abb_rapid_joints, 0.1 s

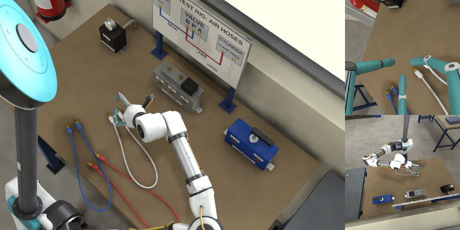R joints 125 47 -86 111 -64 53 -12, 555 74 141, 20 73 -65, -17 -63 -76, 33, tips 0 -23 199, 20 11 200, -20 11 200. Torso joints 137. Base. Camera 82 -546 1556, 36 28 -89, 66 -75 3
MoveAbsJ [125.3,47.3,-86.5,110.9,-64.1,52.5,-11.8], vmax, fine, tool0;
g_MoveTo 33.1;
Set_thumb [0.0,-22.8,199.3];
Set_index [20.0,11.5,199.8];
Set_middle [-19.9,11.5,199.8];
Set_torso [136.8];
Set_base [0.0,0.0,0.0];

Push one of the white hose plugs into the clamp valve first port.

MoveAbsJ [120.8,52.2,-88.0,115.8,-68.1,49.4,-13.2], vmax, fine, tool0;
g_MoveTo 32.5;
Set_thumb [0.0,-22.7,199.6];
Set_index [19.9,11.4,199.8];
Set_middle [-19.9,11.4,199.8];
